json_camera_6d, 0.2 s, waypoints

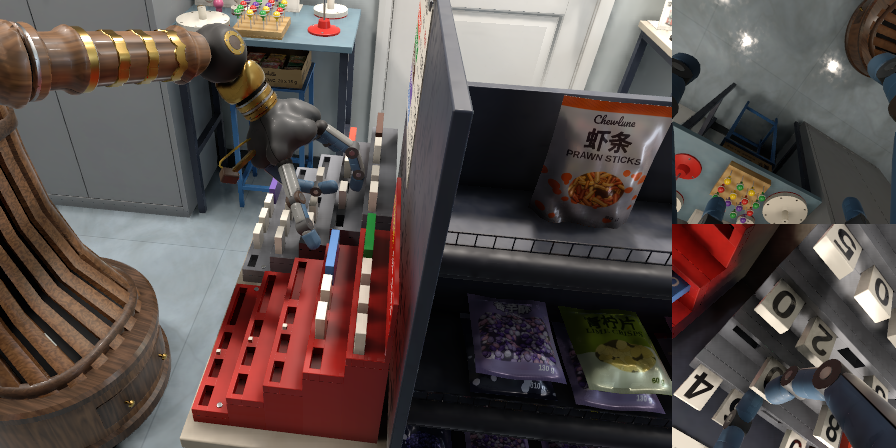R -9 -51 883, 57 69 46, 11 -61 78, 195, tips 0 -142 158, -10 0 160, 0 140 160, -45 0 178. L -201 -710 1303, -4 78 62, -29 59 -75, 195, tips 0 110 179, 110 0 179, 0 -110 179, -110 0 179. Camera 665, 4 -78 -62
{"right": {"position": [-0.009, -0.051, 0.883], "rotation": [-0.816, 0.395, 0.422, 0.109, -0.612, 0.784], "gripper": 0.195, "thumb": [0.000, -0.142, 0.158], "index": [-0.010, 0.000, 0.160], "middle": [0.000, 0.140, 0.160], "ring": [-0.045, 0.000, 0.178]}, "left": {"position": [-0.201, -0.710, 1.303], "rotation": [0.955, 0.211, -0.208, -0.294, 0.586, -0.755], "gripper": 0.195, "thumb": [0.000, 0.110, 0.179], "index": [0.110, 0.000, 0.179], "middle": [0.000, -0.110, 0.179], "ring": [-0.110, 0.000, 0.179]}}

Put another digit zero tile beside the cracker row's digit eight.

{"right": {"position": [-0.006, -0.044, 0.887], "rotation": [-0.814, 0.398, 0.424, 0.108, -0.613, 0.783], "gripper": 0.195, "thumb": [0.000, -0.142, 0.158], "index": [-0.011, 0.000, 0.160], "middle": [0.000, 0.140, 0.161], "ring": [-0.045, 0.000, 0.179]}, "left": {"position": [-0.201, -0.710, 1.303], "rotation": [0.955, 0.210, -0.209, -0.294, 0.586, -0.755], "gripper": 0.195, "thumb": [0.000, 0.110, 0.179], "index": [0.110, 0.000, 0.179], "middle": [0.000, -0.110, 0.179], "ring": [-0.110, 0.000, 0.179]}}
